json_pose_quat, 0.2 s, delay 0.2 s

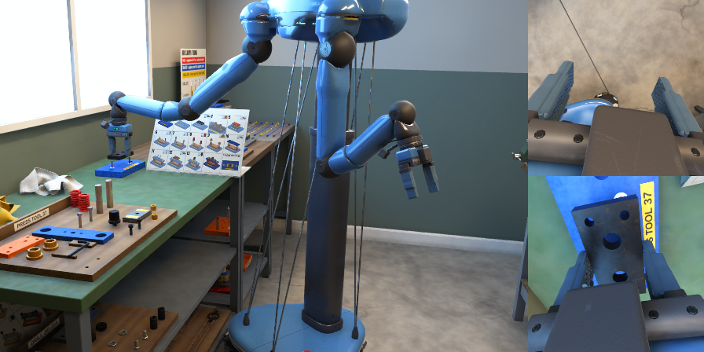R 458 -673 930, 0 0 -100, -65 76 0, 58. L 50 553 998, -4 40 -92, 100 9 0, 94. Base. Camera 1214 1388 1376, -57 -78 -24, -81 59 2
{"right": {"position": [0.458, -0.673, 0.930], "rotation": [0.000, -0.348, 0.938, 0.001], "gripper": 0.058}, "left": {"position": [0.050, 0.553, 0.998], "rotation": [0.151, -0.662, -0.721, -0.136], "gripper": 0.094}, "base": [0.000, 0.000, 0.000]}

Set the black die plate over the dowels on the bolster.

{"right": {"position": [0.457, -0.673, 0.926], "gripper": 0.048}, "left": {"position": [0.050, 0.554, 0.998]}}
